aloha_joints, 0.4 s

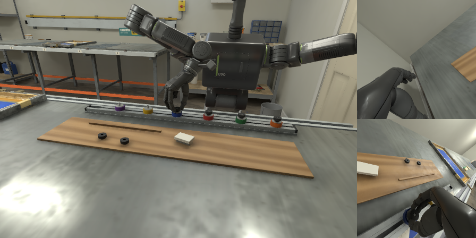R joints 137 35 -119 123 -97 95 -43, 473 -198 46, 0 0 -100, 57 -82 0, 20, tips 14 27 125, 24 62 126, 7 63 126, -10 40 66, -22 39 60. L joints 137 60 -71 85 87 -105 24, 504 382 333, 0 0 -100, -100 0 0, 96, tips 15 12 123, 21 -106 124, 4 -106 125, -13 -107 122, -28 -104 102. Torso joints 134. Base. Camera 1186 -51 337, -89 -17 -42, -20 98 2
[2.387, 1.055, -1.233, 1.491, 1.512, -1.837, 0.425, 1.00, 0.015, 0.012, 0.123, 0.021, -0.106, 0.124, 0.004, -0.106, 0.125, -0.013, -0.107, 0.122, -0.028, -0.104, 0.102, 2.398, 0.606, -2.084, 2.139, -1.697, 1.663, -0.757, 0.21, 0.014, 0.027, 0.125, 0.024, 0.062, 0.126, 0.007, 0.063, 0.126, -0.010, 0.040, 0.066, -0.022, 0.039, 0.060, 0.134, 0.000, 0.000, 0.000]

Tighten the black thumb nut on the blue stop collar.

[2.390, 1.055, -1.232, 1.493, 1.513, -1.840, 0.427, 1.00, 0.015, 0.012, 0.123, 0.021, -0.106, 0.124, 0.004, -0.106, 0.125, -0.013, -0.107, 0.122, -0.028, -0.104, 0.102, 2.359, 0.494, -2.083, 1.942, -1.441, 1.800, -0.392, 0.01, 0.019, 0.059, 0.113, 0.022, 0.047, 0.121, 0.006, 0.048, 0.119, -0.010, 0.040, 0.061, -0.020, 0.039, 0.056, 0.133, 0.000, 0.000, 0.000]
